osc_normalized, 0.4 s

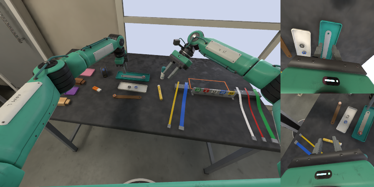R 651 -168 156, -27 59 -76, 91 42 0, 36. L 821 82 69, 9 -14 -99, 98 -17 12, 33. Camera 137 -3 564, 68 -2 -73, -3 -100 0

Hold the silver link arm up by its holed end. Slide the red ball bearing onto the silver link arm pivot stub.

[-0.002, 0.002, 0.001, 0.000, 0.000, 0.000, 0.35, -0.021, 0.004, 0.128, 0.000, 0.000, 0.000, 0.40]
